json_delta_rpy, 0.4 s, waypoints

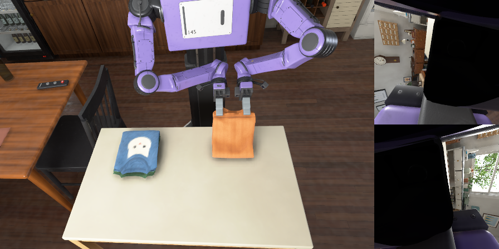R 346 30 106, 91 -7 -41, 41 -3 91, 7. L 354 143 107, 91 -7 -40, -40 3 -91, 6. Base. Camera 1061 -52 894, -65 -6 -76, 2 100 -9

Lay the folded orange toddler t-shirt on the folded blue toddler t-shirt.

{"right": {"position": {"x": 99.9, "y": -9.4, "z": 98.7}, "rotation": {"roll": 2.6, "pitch": 27.8, "yaw": 0.6}, "grip": 0.00}, "left": {"position": {"x": 99.8, "y": -9.2, "z": 97.2}, "rotation": {"roll": 2.9, "pitch": 28.2, "yaw": 0.8}, "grip": 0.00}}
